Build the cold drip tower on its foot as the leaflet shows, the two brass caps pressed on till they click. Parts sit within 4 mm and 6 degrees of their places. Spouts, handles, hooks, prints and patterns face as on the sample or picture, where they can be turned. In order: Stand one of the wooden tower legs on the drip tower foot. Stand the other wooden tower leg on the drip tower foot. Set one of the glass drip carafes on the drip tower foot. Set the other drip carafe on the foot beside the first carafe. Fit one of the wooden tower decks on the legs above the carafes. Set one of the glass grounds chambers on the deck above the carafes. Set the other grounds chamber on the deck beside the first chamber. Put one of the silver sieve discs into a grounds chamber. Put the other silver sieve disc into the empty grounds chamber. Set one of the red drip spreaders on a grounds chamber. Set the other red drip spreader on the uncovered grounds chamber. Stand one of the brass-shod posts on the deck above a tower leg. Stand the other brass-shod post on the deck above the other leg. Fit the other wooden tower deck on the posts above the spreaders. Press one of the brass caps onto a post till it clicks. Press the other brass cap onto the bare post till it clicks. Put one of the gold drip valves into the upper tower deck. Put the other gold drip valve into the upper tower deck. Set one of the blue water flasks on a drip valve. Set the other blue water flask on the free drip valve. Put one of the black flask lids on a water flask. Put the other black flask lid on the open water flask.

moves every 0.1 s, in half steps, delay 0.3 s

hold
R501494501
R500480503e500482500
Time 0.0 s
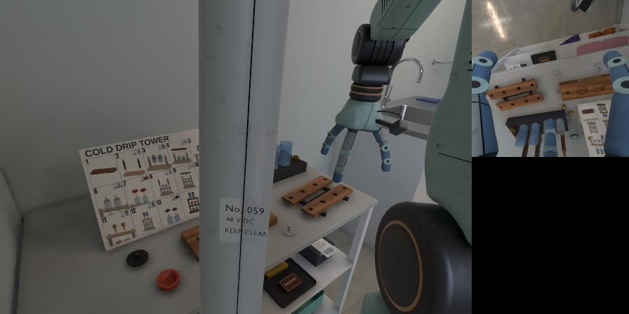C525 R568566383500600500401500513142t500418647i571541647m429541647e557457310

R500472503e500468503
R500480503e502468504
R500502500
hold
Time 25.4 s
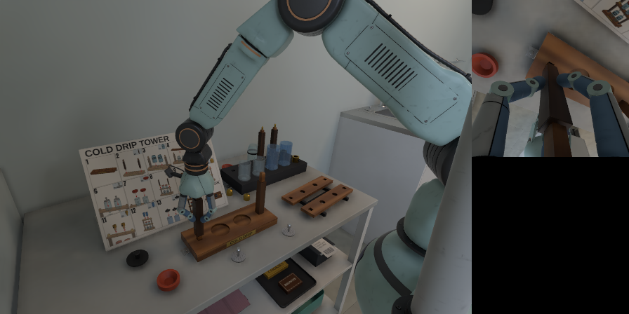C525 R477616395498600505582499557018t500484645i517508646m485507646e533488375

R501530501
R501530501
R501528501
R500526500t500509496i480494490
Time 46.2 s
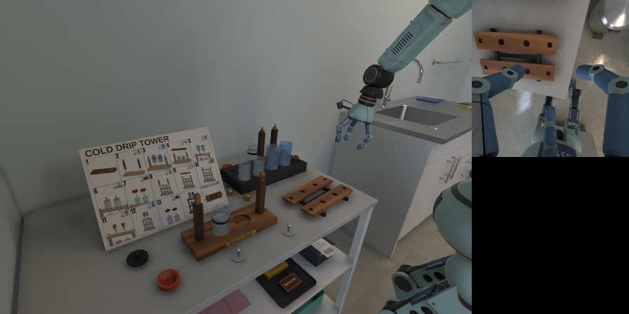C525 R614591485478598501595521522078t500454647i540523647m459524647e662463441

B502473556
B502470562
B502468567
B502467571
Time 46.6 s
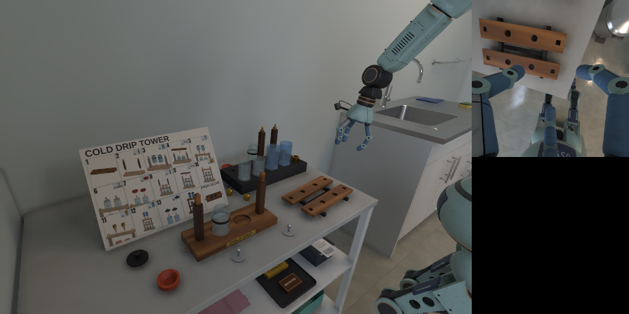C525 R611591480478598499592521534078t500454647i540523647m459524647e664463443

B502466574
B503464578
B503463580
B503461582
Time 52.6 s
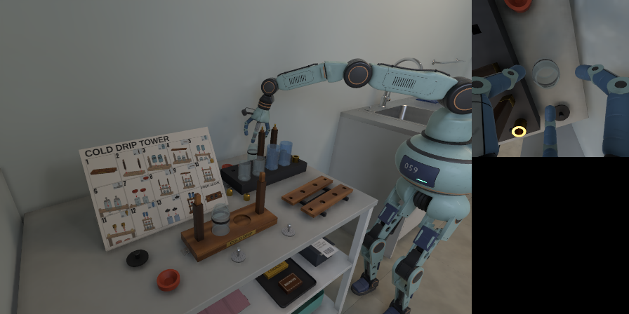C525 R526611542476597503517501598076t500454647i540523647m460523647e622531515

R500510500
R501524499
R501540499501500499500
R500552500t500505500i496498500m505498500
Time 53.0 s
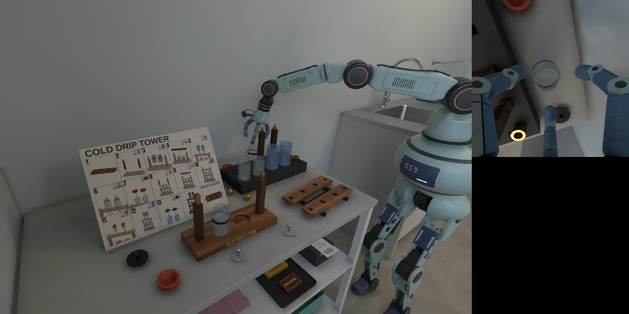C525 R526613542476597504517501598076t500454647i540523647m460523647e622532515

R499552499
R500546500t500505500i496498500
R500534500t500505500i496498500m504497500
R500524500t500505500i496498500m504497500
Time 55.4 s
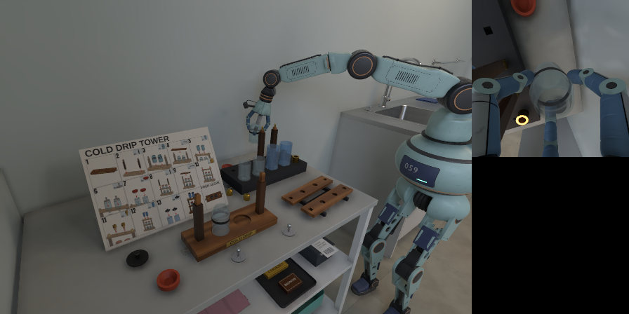C525 R528596539476597504514499599050t500468646i529517646m471518646e625516512

R541422443501496499500
R549442428500494500500
R556468418499494499500
R559494412500494497500
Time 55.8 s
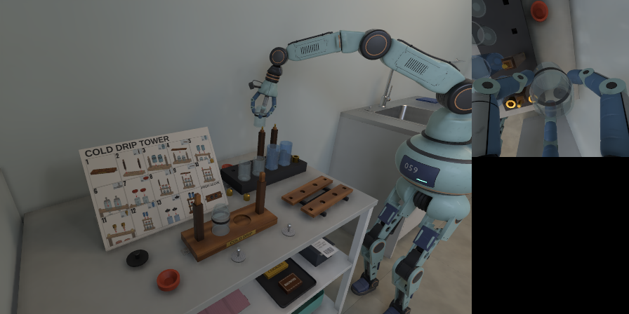C525 R533577532476597503510500599050t500468646i529517646m471518646e631502508

R558514411500496497500
R556530410499496499500
R550540410499494499500
R542552413499494499500
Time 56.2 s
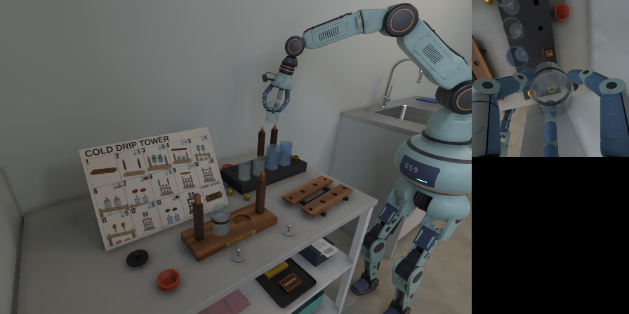C525 R544569515476597502506499600050t500468646i529517646m471518646e641483499

R538558412500494500500
R538558412500494500500
R539552410499494499500i485490495m517488493
R541550409499496499500
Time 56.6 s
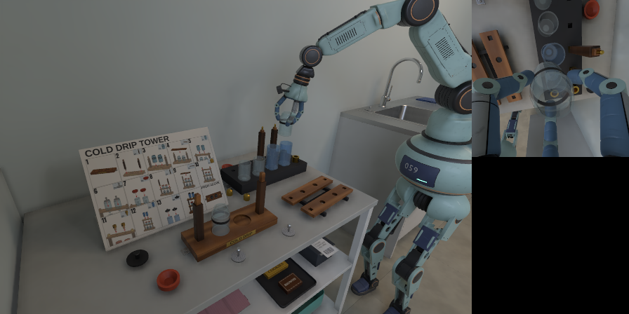C525 R555578496476597501502499600050t500468646i529517646m471518646e647477490

R542550410500496497500
R543556414500494500500
R542562418500494500500
R537566430
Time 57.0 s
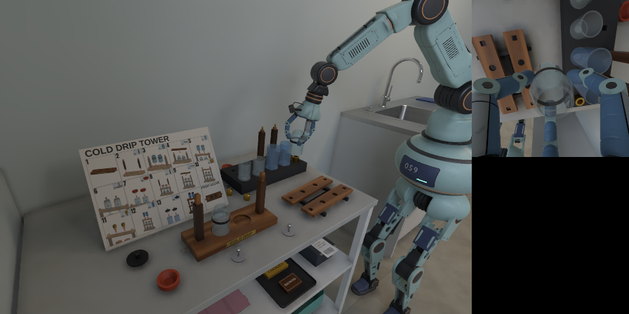C525 R564590476476597500499499600050t500468646i529517646m470517646e648477482

R530566443499498499500
R519550460
R512534476
R507516490
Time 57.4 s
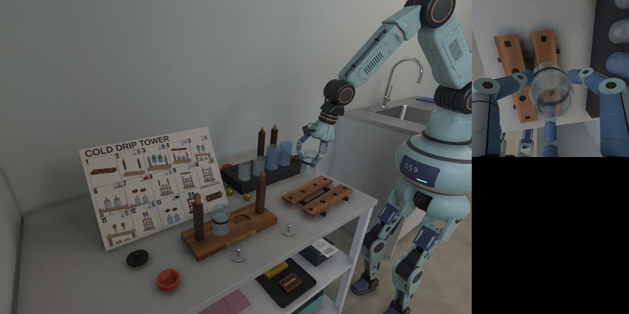C525 R573603459477597500495499600050t500467646i529516646m470517646e646480473

R503504497
hold
hold
B500501498
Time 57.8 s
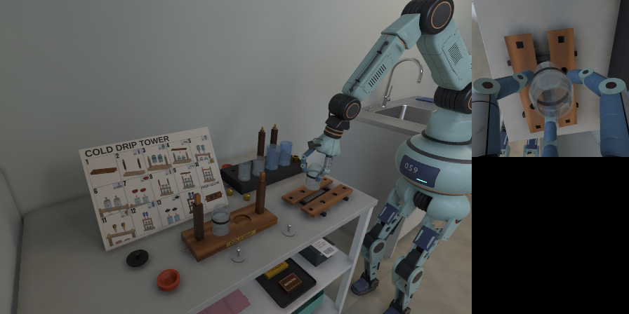C525 R576611453477597499495499600050t500467646i529516646m470517646e644484469

B500504493
B500508484
B500512476
B501515468
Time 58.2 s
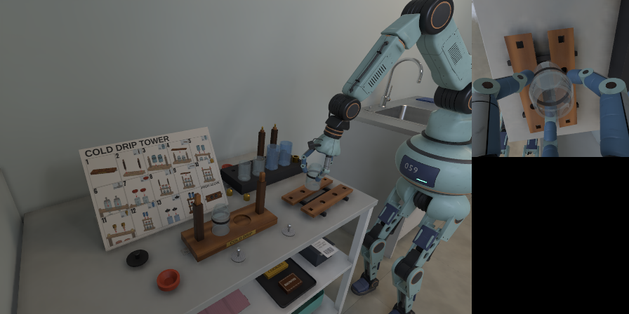C525 R576611453477597499495500600050t500467646i529516646m470517646e644484469

B501519460
B501523452
B502525447
B502528441
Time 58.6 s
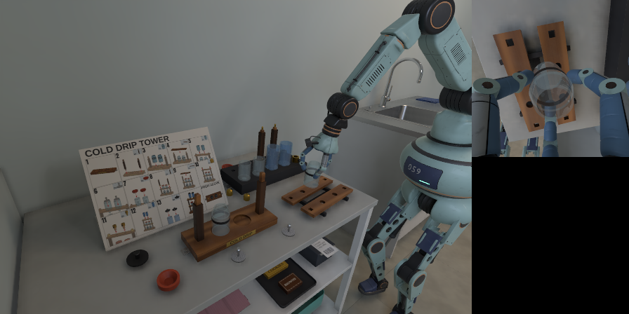C525 R575611459477597501503500600050t500467646i529516646m470517646e644484469

B502531435
B502534430
B503535426
B503536424
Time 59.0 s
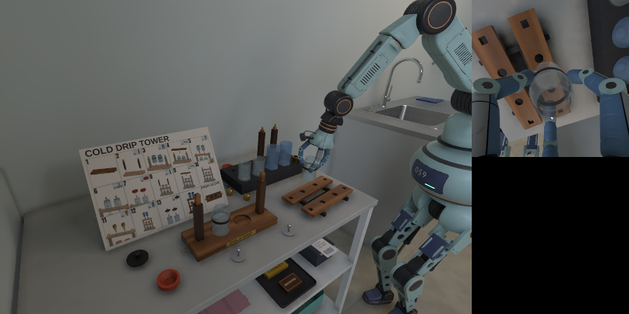C525 R576611471478597505520500598050t500467646i529516646m470517646e645484469

B503538421
B503538421
B504538420
B504537421
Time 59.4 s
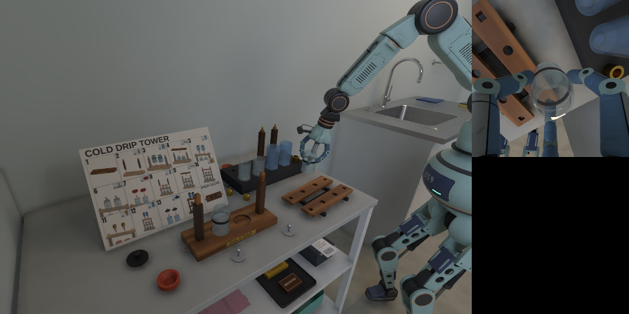C525 R580611486479597510541500591050t500467646i529516646m470517646e647484469

B503537421
B503536424
B503535427
B502533431
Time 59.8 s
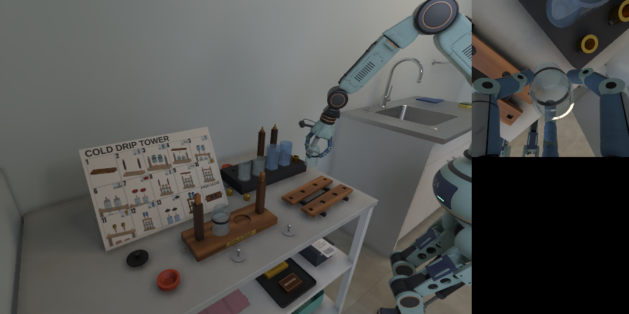C525 R587611501482597514562500578050t500467646i529516646m470517646e649484468

B502530436
B502528442
B502526446
B501522453
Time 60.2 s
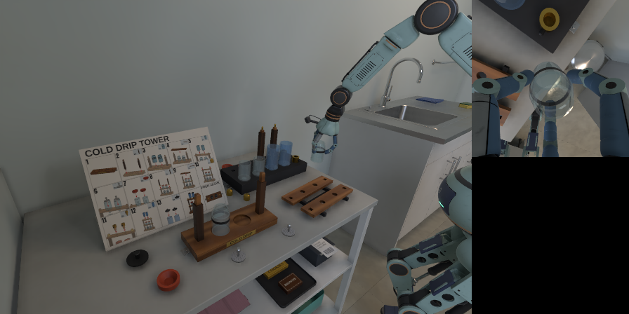C525 R597611513486597518578500563050t500467646i529516646m470517646e650484467

B501519460
B500515469
B500511476
B500507484
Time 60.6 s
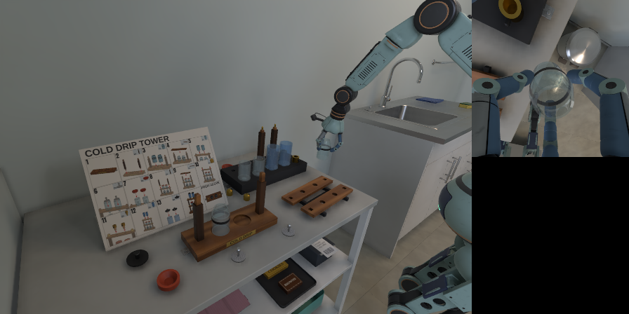C525 R606611519489597520586500550050t500467646i529516646m470517646e651484467

B500504492
hold
hold
R493494487500498500500
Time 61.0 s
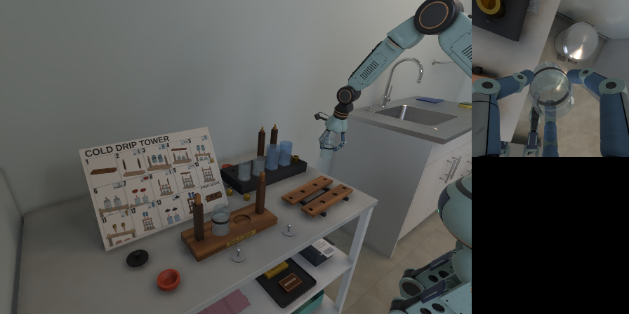C525 R610611522490597521590500544050t500467646i529516646m470517646e651484466

R482490472
R471488450500494500500
R460488429500490500500
R453490413499490499500
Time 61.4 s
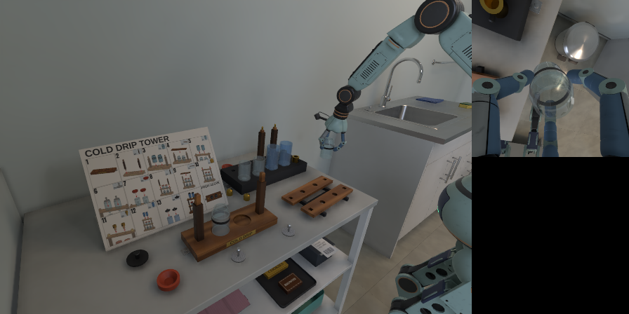C525 R609611520490597520589500545050t500467646i529516646m470517646e651483465

R449494406499488499500
R447500405499488499500
R447502402499488501500
R447504402499486501500
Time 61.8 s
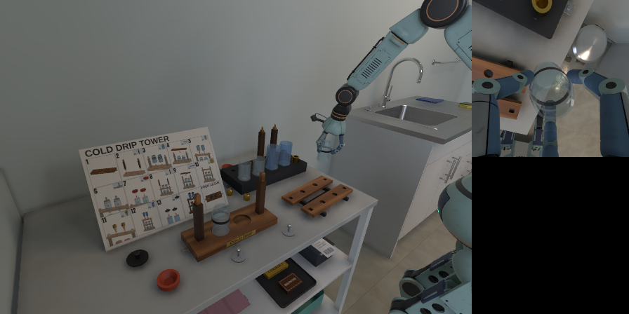C525 R600608504489597520586499551050t500467646i529516646m470517646e648480458

R448504403497486500500
R447506402499488499500
R447504402499488499500
R446502404497488500500
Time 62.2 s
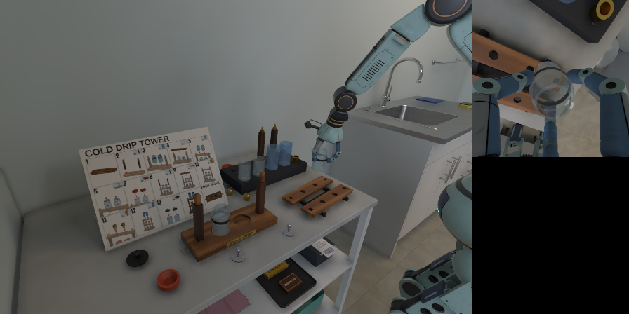C525 R588609483487598518580499559050t500467646i529516646m470517646e642478448

R446500406497488500500
R446498404499486501500
R444496405499486501500
R444496405499488499500
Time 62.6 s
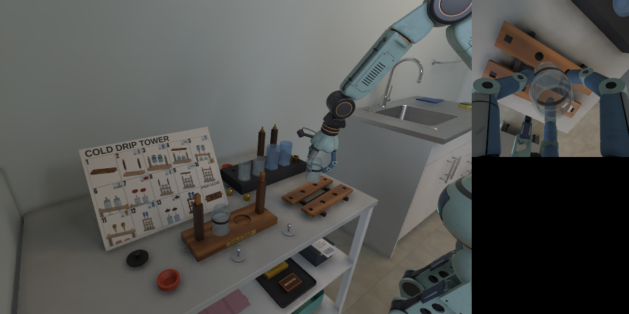C525 R577610461487598516575499566050t500467646i529516646m470517646e636479438

R440494406499488499500
R439492408497486500500
R437492409499486501500
R435492412499488501500i486490495
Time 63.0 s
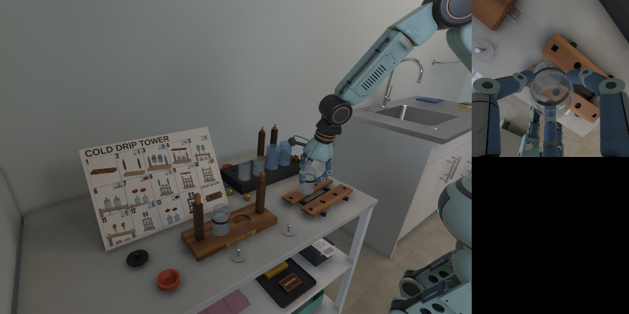C525 R564609441486598514568499573050t500467646i529516646m470517646e630481428

R430490417497488500500
R423490424499488499500
R418490432500486500500
R414494454499486501500
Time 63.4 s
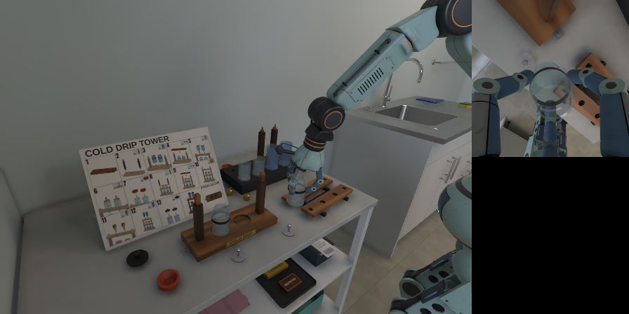C525 R550607421485598512561500580050t500467646i529516646m471517646e624486418

R410498478499488501500
R410510508499488501500
R413524530499488501500
R424540541499488501500
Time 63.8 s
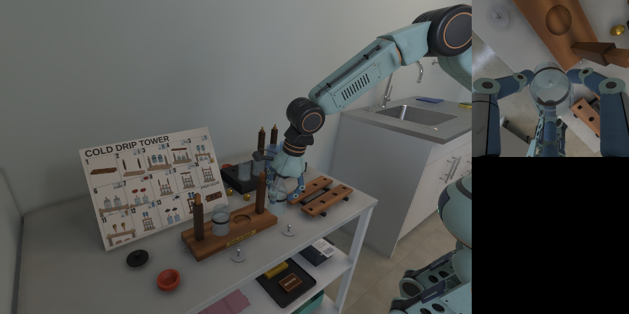C525 R530606408484598510552499586050t500467646i529516646m471517646e614501410

R437548542499490501500
R455542532499492501500
R474530522
R487514510
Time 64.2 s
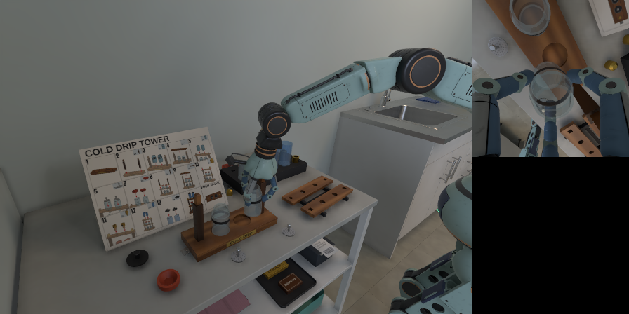C525 R515612414484598508545500589050t500467646i529516646m471517646e607517412

hold
R500498500501500501500
R500500500i486492496
hold
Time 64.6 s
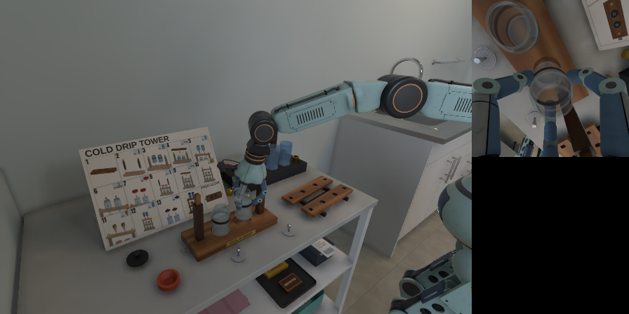C525 R510618418484598507542501591050t500467646i529516646m471517646e604533414

R500502500
R499510499500500503500
R499520499502500504500
R499522499
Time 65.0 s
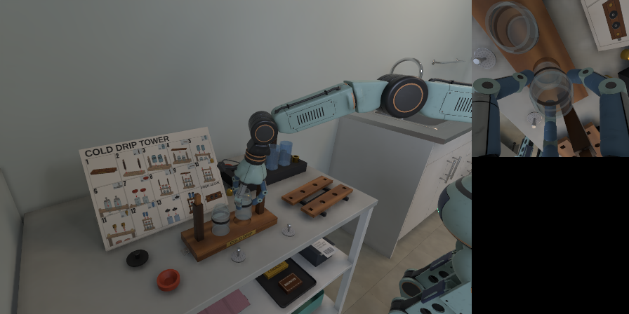C525 R510618418483598507542500591050t500467646i529516646m471517646e604533414

R499520499501500501500
R500520500
R500516500
R499508501
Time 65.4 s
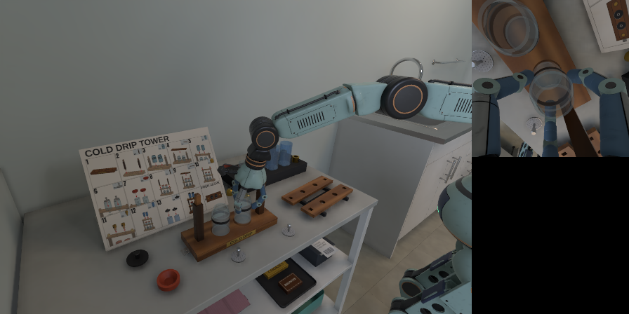C525 R510622417482598508542500591050t500467646i529516646m471517646e604533414

hold
hold
R500500500t500511497i489493497m512491496
R500498500t500504499i496498499m504497499
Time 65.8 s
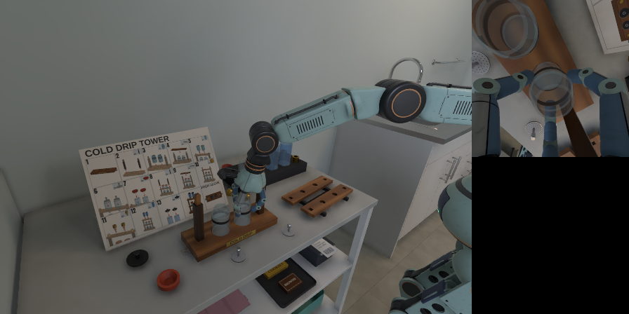C525 R509624418481598509542500591050t500467646i529516646m471517646e604536414

Rt500499500i501500500m499501500
Rt500497500i503502500m497502500
Rt500495500i504502500m496502500
Rt500490500i508505500m492504500
Rt500492500i506504500m494503500
Rm496502500
hold
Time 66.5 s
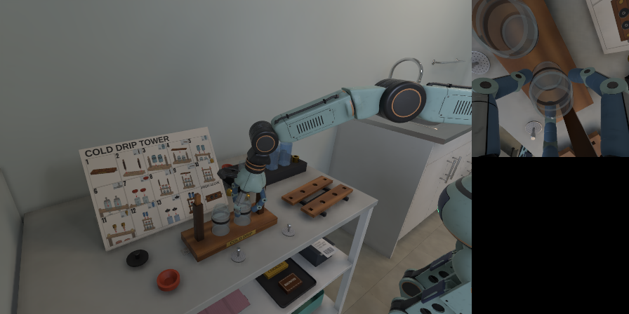C525 R509624418481598508542500591057t500464647i532518647m468519647e604536414

R500490500
R500474500
R500458500
R500444500
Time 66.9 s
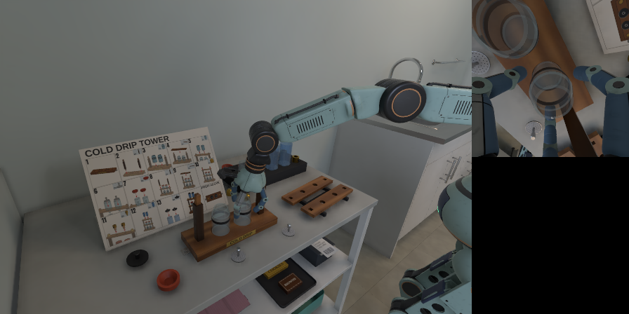C525 R509624418481598508542500591071t500456646i537522647m462522647e604536414

R503440497
R508440494
R528442485500494500500
R553442476500488497500
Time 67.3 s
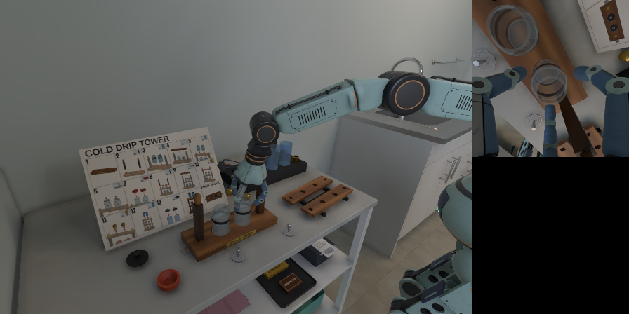C525 R509616418481598508542500591071t500456646i538522647m462522647e604530414

R579452470500478494500
R596466473501472493500t500498500i502501500m498501500
R603484488501468493500t500487500i511507500m489507500
R603500505500466492500
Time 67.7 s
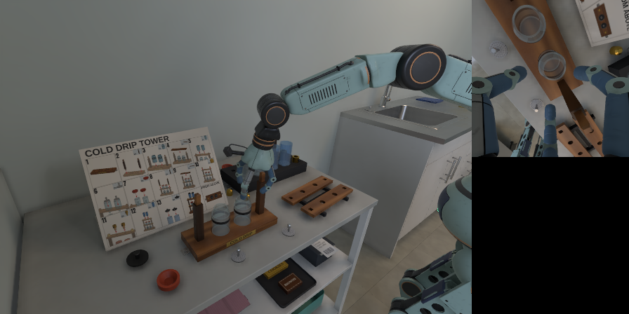C525 R515603415481598508538500592071t500456646i538522647m462522647e609512413

R598516525500466492500i509505500
R596528542500466492500m496502500
R589534555500468492500
R583538560501468493500
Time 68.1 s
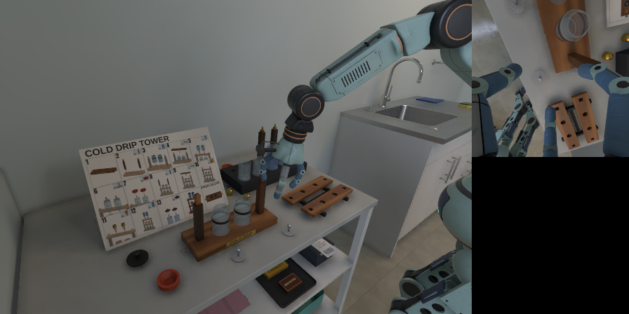C525 R537599412484599505516498599089t500447647i545526647m455526647e620491414

R579540565501466493500
R575538569501466493500
R574538571501468493500
R574538573501468493500
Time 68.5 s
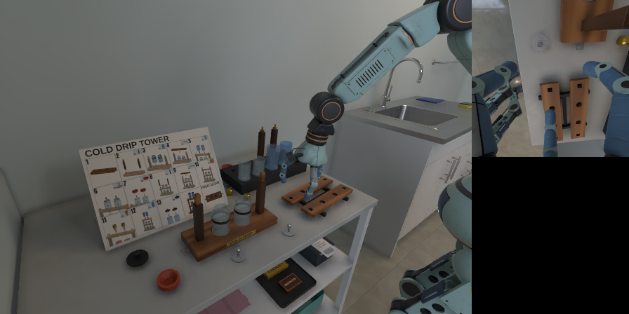C525 R557606423487599502490497599096t500444646i549528647m451528647e627483421

R572542572503466491500
R568546571503466491500
R561554564501466493500
R552558553501468493500
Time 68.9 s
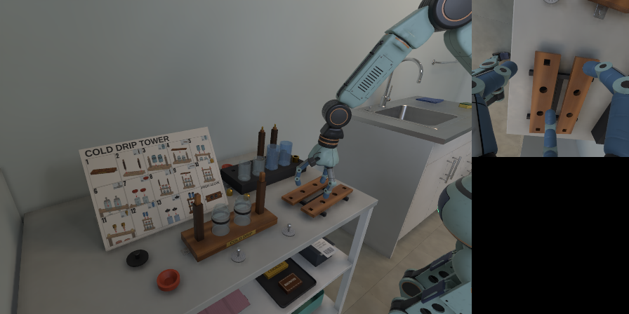C525 R574615438492600500466497594096t500444646i549528647m451528647e630482430

R539550540501472493500
R523536525501480496500
R510520513501488499500
R504506504
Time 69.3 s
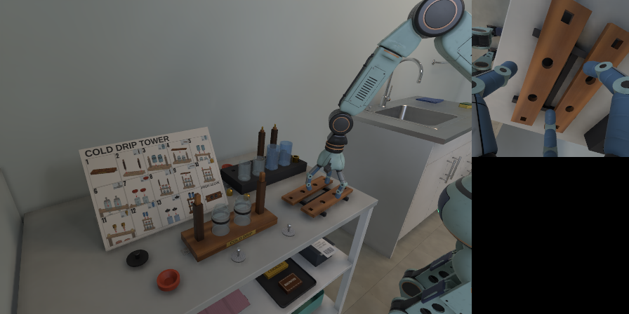C525 R587626452497600500443499582096t500444646i549528647m451528647e629487440

hold
R500500500
Rt500503500i498499500m502499500
R500510500t500506500i496498500m504498500
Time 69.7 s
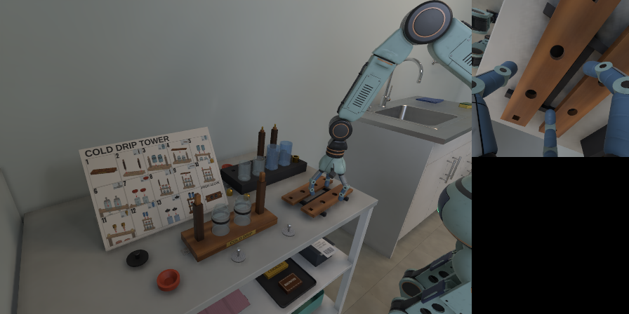C525 R590631455499600500435499576096t500444646i549528647m451528647e627490443

R500522500
R500528500i496498500m504498500
R500528500t500504500i496497500m504498500
R500518500t500504500i496497500m504498500
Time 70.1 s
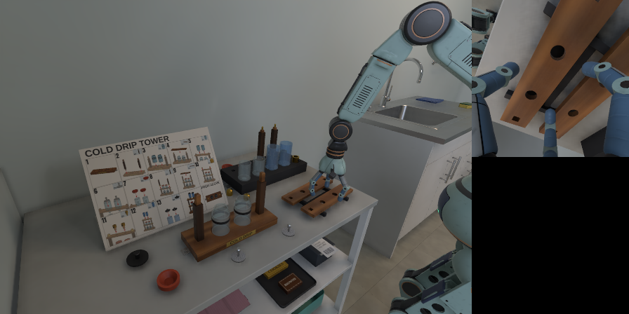C525 R590633455499600500435499576091t500447647i546527647m453527647e627491443

R500506500t500505500i496497500m504497500
Rt500505500i496498500m504497500
Rt500501500i496498500m504497500
Rt500499500i496498500m504498500
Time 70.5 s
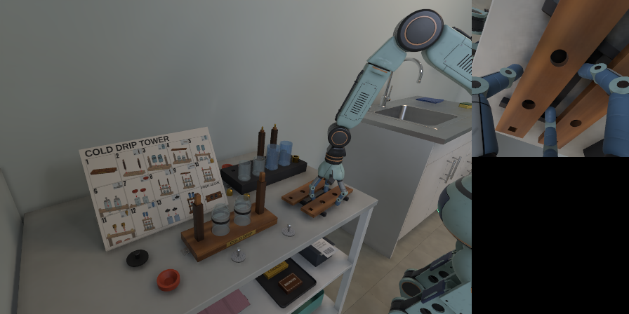C525 R590637456499600500435499576081t500452647i542524647m457525647e625495444

Ri496497500m500500499
Ri496497500m499501500
Ri496497500m498501500
Ri496497500
Rt500502500i498498500m503498500
Rt500508499i492495498m510494498
R500492500t500514498i486491496m516490497
R500478500t500516497i484490495m516490496
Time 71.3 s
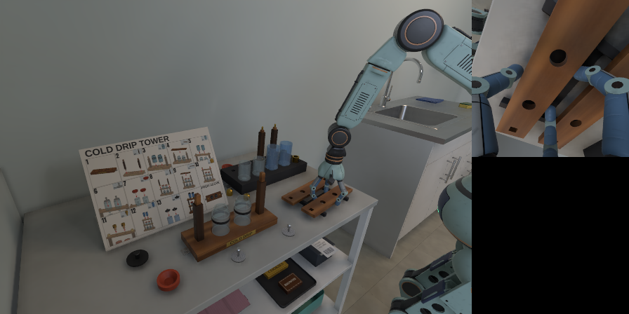C525 R590637455499600500435499576075t500452647i536521647m460523647e625495444

R494456494t500518497i486488496m513490497
R484434488500498500500t500519497i491487497m508491498
R471422478500496500500t500517497i495487497m505490498
R460418470500494500500m504489498
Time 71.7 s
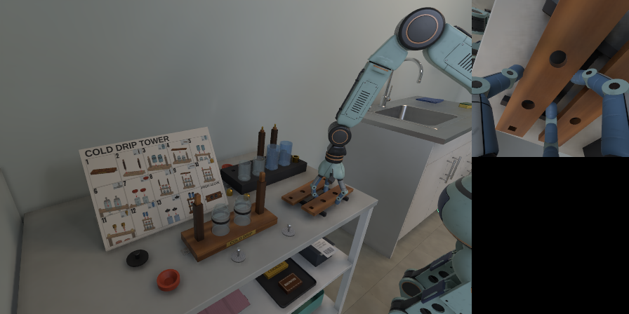C525 R590635456499600500435499576063t500453646i529521646m470520645e625494444

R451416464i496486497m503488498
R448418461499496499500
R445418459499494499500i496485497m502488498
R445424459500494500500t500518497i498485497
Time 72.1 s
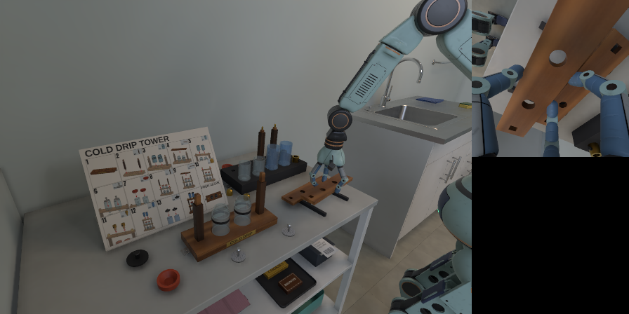C525 R585619451499600500433499574060t500453647i526520645m472520645e631484438

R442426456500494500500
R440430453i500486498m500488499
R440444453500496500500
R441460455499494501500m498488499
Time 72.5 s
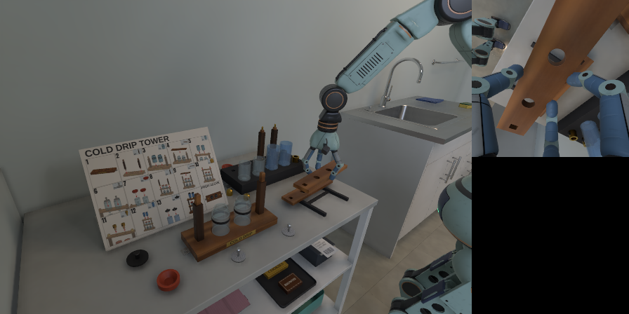C525 R573602442499600500430499572059t500452647i525518645m472519645e634478430

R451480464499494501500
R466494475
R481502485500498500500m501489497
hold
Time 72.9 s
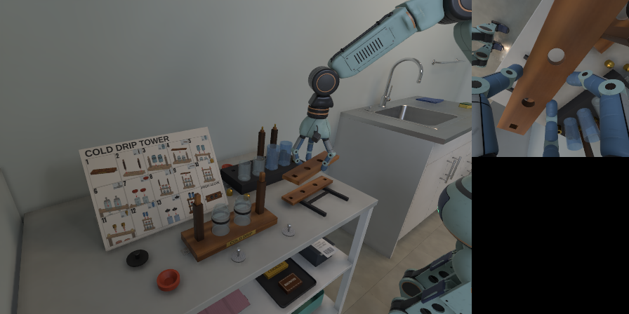C525 R560589432499600500428500569059t500452647i526518645m472518646e633478425

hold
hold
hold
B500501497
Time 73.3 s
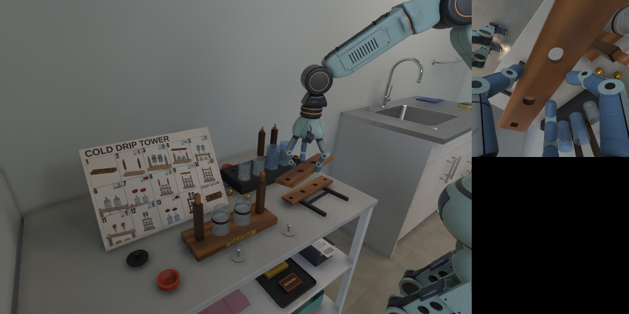C525 R555589428499600500427499568059t500452647i526517646m471518646e630481423

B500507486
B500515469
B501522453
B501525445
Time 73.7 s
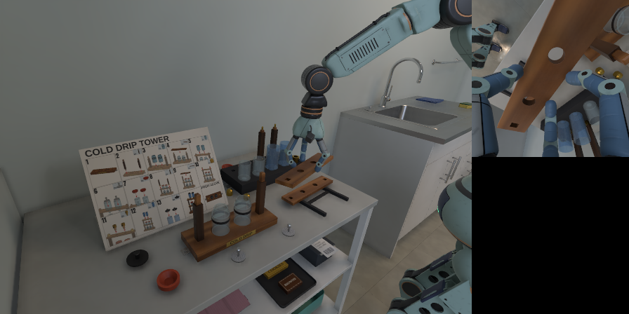C525 R556589429499600500427499568059t500452647i526517646m471518645e630480423

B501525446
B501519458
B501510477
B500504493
